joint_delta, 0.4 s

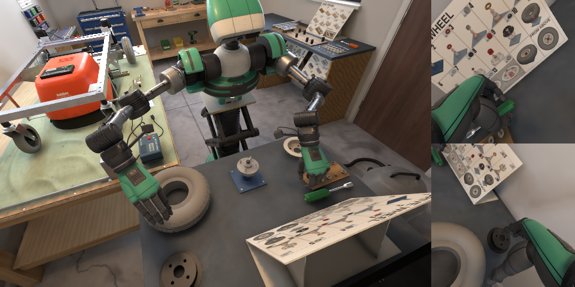R joints 86 64 -55 64 93 -77 -30, 599 -460 190, 0 0 -100, 89 46 0, 96, tips 15 -10 124, 21 99 126, 4 104 126, -12 104 122, -28 102 103. L joints 78 19 -64 79 41 -77 45, 642 25 87, 0 -1 -100, -99 13 0, 14, tips 16 -25 123, 16 -66 124, 7 -43 72, -10 -40 65, -21 -39 59. Torso joints 225. Base. Camera 950 -368 690, -70 19 -69, 33 94 -7

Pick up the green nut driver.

R500500500500500500500501t500499500i500504498m500500500r500500500l500500500 L495493504424483535498514t500509501i500489502m500500502r500500502l500500502 B500500500
